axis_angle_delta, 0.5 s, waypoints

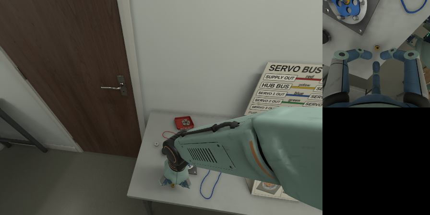R 258 191 60, 1 -1 -100, -100 -5 -1, 21, tips 0 -19 132, 16 9 131, -16 9 132. Base. Camera 60 221 625, 74 10 -66, 13 -99 0

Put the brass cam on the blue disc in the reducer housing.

position: -0.5 0.4 -3.6; rotation: 0.67 0.74 -0.12 0.5; gripper: 2.1; thumb: 0.0 0.0 0.1; index: 0.1 0.1 0.1; middle: 0.0 0.0 0.1
